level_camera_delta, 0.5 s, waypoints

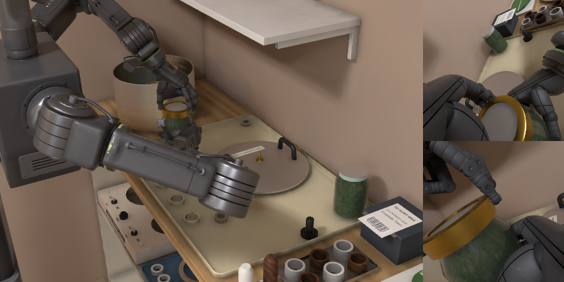R -113 689 1305, -51 25 82, 85 0 53, 75, tips 14 -6 104, 16 86 105, 3 79 105, -11 79 103, -23 79 90. L -110 619 1297, -1 100 1, -98 -1 22, 68, tips 13 0 105, 20 -81 106, 5 -80 106, -8 -36 47, -18 -35 43. Base. Camera 832, -2 49 87, 100 3 0

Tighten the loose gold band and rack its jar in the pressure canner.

R496501491498421499487t497524502i502489503m500490499r500495500l500500500 L504499501499578499485t502460494i498518501m501518498r500501500l500500500 B500500500
